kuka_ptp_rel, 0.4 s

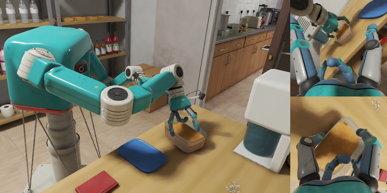R joints 72 45 -56 88 -132 107 17, 585 -290 50, 28 -43 -86, -85 -53 -1, 100, tips 0 -50 123, 61 0 123, 0 63 123, 17 0 79. L joints 34 -1 -30 106 -151 52 -100, 487 -112 95, 51 -83 -23, -85 -53 -1, 122, tips 0 84 118, 98 0 106, 0 -51 123, 17 0 79. Torso joints 300. Camera 395 -970 504, 4 90 -43, 100 -2 4

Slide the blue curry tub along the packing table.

R: PTP_REL {A1 -0.01, A2 -0.02, A3 0.01, A4 -0.06, A5 -0.02, A6 -0.02, A7 -0.04}
R: GRIP(106.6)
R: SET_thumb({thumb_x 0.0, thumb_y -13.8, thumb_z 2.0})
R: SET_index({index_x -14.6, index_y 0.0, index_z 0.9})
R: SET_middle({middle_x 0.0, middle_y 10.9, middle_z 0.3})
L: GRIP(121.2)
L: SET_index({index_x 0.1, index_y 0.0, index_z 0.9})
